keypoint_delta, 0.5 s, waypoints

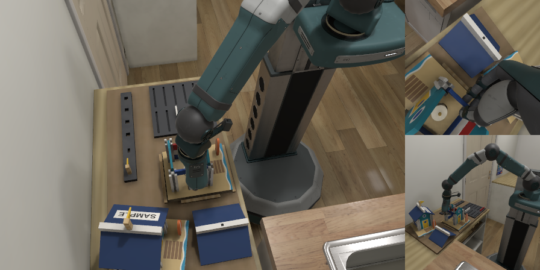R -23 737 381, -19 82 53, 14 56 -82, 5, tips 15 35 125, 21 55 125, 4 56 125. Base. Camera 1741, 0 83 56, 100 -1 0

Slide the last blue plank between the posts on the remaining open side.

R500540501500503496499497505t500503499i500498500m500499500 B500500500
